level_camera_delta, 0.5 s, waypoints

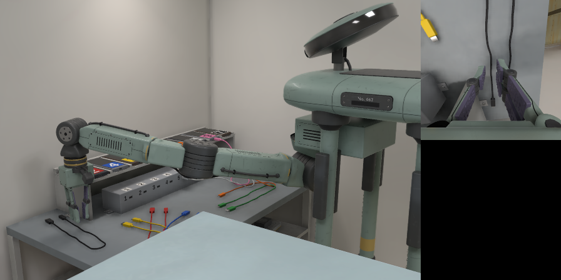R -387 518 1259, 0 100 0, -76 0 -65, 20. Base. Camera 570, 0 23 97, 100 2 0

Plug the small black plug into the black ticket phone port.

R500535501500500500494 B500500500
